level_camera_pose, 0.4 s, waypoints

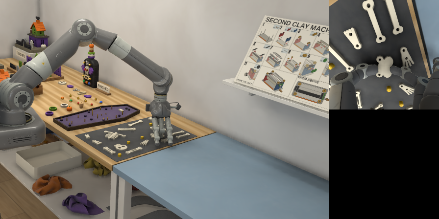R 25 778 1819, 0 100 -1, 23 0 -97, 28, tips 0 -27 158, 30 124 157, 0 25 161, -30 124 157. Base. Camera 786, 3 34 94, 100 -7 0
R506694705500600499523500403028t500500500i500500500m500500500r500500500 B500500500

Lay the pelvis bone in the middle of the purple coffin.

R506693705500600499523500403013t500501499i500492507m500495498r500492507
